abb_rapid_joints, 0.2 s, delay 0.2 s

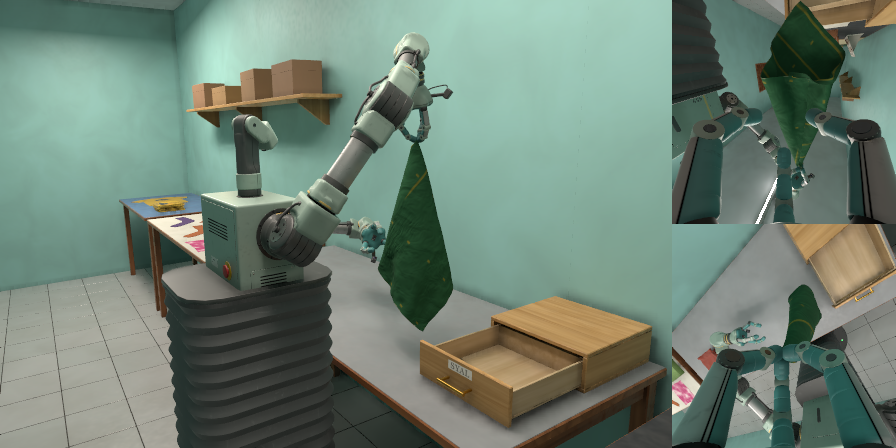R joints 146 15 -110 55 -94 131 -30, 495 -113 645, 21 12 -97, -89 -38 -24, 1, tips 0 -9 143, 7 2 142, -9 2 142. L joints 71 34 -76 56 -51 112 -16, 527 110 294, -38 -93 0, 82 -33 -46, 57, tips 0 37 147, 32 -18 147, -32 -18 147. Torso joints 410. Base. Camera -449 -1204 691, 51 84 -20, 85 -52 -3
T_ROB_R: MoveAbsJ [146.0,15.4,-109.8,55.4,-93.7,130.7,-29.7], vmax, fine, tool0;
T_ROB_R: g_MoveTo 0.6;
T_ROB_R: Set_thumb [0.0,-8.7,142.8];
T_ROB_R: Set_index [6.8,2.0,141.7];
T_ROB_R: Set_middle [-9.0,2.0,142.3];
T_ROB_L: MoveAbsJ [70.8,34.2,-76.3,55.9,-51.2,111.6,-15.9], vmax, fine, tool0;
T_ROB_L: g_MoveTo 57.1;
T_ROB_L: Set_thumb [0.0,36.8,146.9];
T_ROB_L: Set_index [31.6,-18.1,146.8];
T_ROB_L: Set_middle [-31.6,-18.2,146.7];
Set_torso [410.5];
Set_base [0.0,0.0,0.0];

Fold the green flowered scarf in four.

T_ROB_R: MoveAbsJ [146.4,14.0,-111.3,51.2,-93.3,133.3,-41.4], vmax, fine, tool0;
T_ROB_R: g_MoveTo 27.3;
T_ROB_R: Set_thumb [0.0,14.4,126.5];
T_ROB_R: Set_index [-21.8,-12.7,115.3];
T_ROB_R: Set_middle [22.2,-12.9,115.1];
T_ROB_L: MoveAbsJ [63.6,33.6,-75.4,61.7,-37.5,102.9,-2.0], vmax, fine, tool0;
T_ROB_L: Set_thumb [0.0,37.4,146.9];
T_ROB_L: Set_index [31.5,-17.9,146.9];
T_ROB_L: Set_middle [-31.5,-18.0,146.7];
Set_torso [409.6];
